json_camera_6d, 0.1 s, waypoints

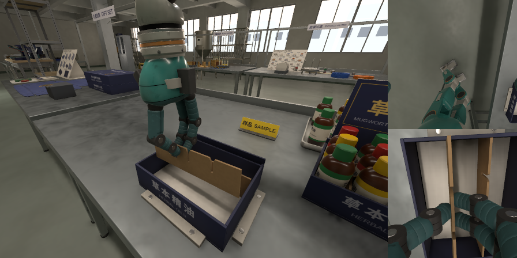R -28 32 276, 7 89 46, 62 -40 67, 0, tips 0 -7 144, 12 7 146, -12 7 146. L -459 -186 63, 0 89 45, 64 -34 69, 126, tips 0 75 145, 12 -74 147, -12 -74 147. Base. Head 6 27. Camera 251, 0 -89 -45
{"right": {"position": [-0.028, 0.032, 0.276], "rotation": [-0.780, -0.235, 0.580, 0.621, -0.401, 0.673], "gripper": 0.000, "thumb": [0.000, -0.007, 0.144], "index": [0.012, 0.007, 0.146], "middle": [-0.012, 0.007, 0.146]}, "left": {"position": [-0.459, -0.186, 0.063], "rotation": [-0.769, -0.288, 0.571, 0.640, -0.343, 0.688], "gripper": 0.126, "thumb": [0.000, 0.075, 0.145], "index": [0.012, -0.074, 0.147], "middle": [-0.012, -0.074, 0.147]}, "base": [0.000, 0.000, 0.000], "head": [0.099, 0.469]}

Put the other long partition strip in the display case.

{"right": {"position": [-0.027, 0.040, 0.279], "rotation": [-0.781, -0.274, 0.561, 0.623, -0.399, 0.673], "gripper": 0.000, "thumb": [0.000, 0.011, 0.134], "index": [0.012, -0.008, 0.139], "middle": [-0.012, -0.008, 0.139]}, "left": {"position": [-0.459, -0.186, 0.063], "rotation": [-0.769, -0.288, 0.571, 0.640, -0.343, 0.688], "gripper": 0.126, "thumb": [0.000, 0.075, 0.145], "index": [0.012, -0.074, 0.147], "middle": [-0.012, -0.074, 0.147]}, "base": [0.000, 0.000, 0.000], "head": [0.099, 0.469]}
